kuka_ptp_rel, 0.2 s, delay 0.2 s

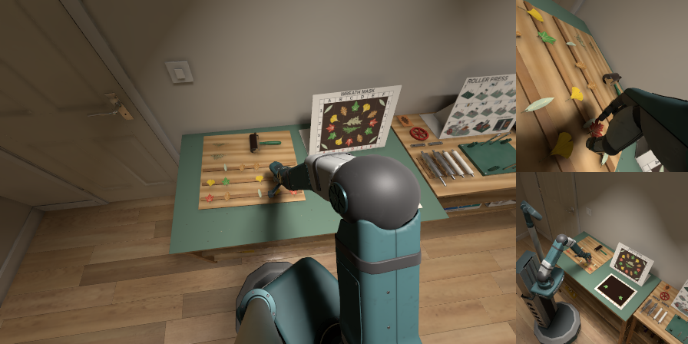R joints -68 41 114 -14 -16, 258 517 56, 17 -1 -98, 15 99 2, 23, tips 15 20 125, 15 73 126, 7 44 72. Torso joints 653. Base. Head 58 60. Camera -25 230 788, 27 42 -87, 85 -53 0

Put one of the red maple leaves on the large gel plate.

PTP_REL {A1 6.18, A2 -0.33, A3 0.23, A4 0.38, A5 2.42}
GRIP(19.9)
